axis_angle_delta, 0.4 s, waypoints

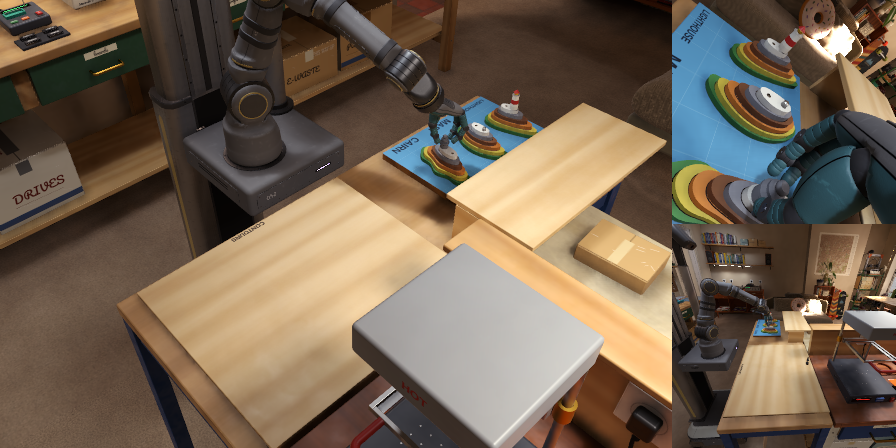R 419 257 96, 0 0 -100, 42 91 0, 20, tips 13 22 104, 18 54 105, 3 56 105. Base. Camera 1122 -652 916, -55 47 -69, 66 75 -2

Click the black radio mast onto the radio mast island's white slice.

position: 0.1 -0.1 0.7; rotation: -0.02 -0.01 -1.00 0.3; gripper: 3.2; thumb: 0.0 -0.7 0.0; index: 0.0 0.9 0.0; middle: 0.0 0.7 0.1
base: 0.0 0.0 0.0
